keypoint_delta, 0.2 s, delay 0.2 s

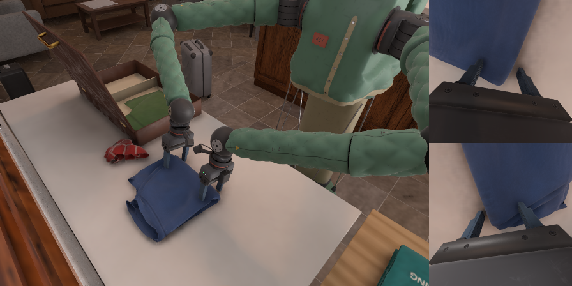R -137 711 684, -16 97 -19, -71 -24 -66, 73. L -2 710 541, -20 97 -15, 70 24 67, 73. Base. Camera 736, 1 67 74, 100 -1 0

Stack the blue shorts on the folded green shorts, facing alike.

R500500499489498490509504509 L499500499489497491509504510 B500500500
